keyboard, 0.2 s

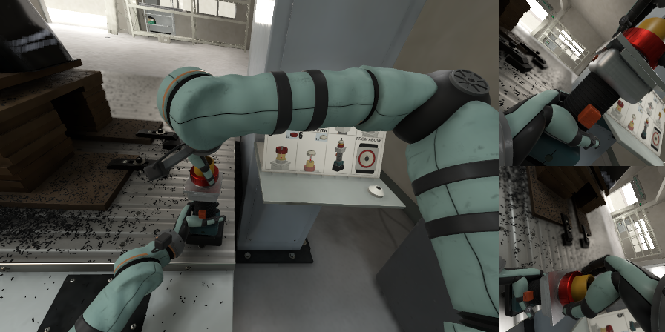R -62 257 318, 26 95 15, -53 1 85, 49, tips 12 8 105, 18 71 105, 3 69 105. L -34 386 331, 92 0 38, 38 -1 -92, 21, tips 10 -11 107, 21 -48 99, 4 -41 99. Base. Head -24 20. Camera 484, 7 59 81, 99 -12 0

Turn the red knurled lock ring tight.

R> a1 e24 x15 L> x15
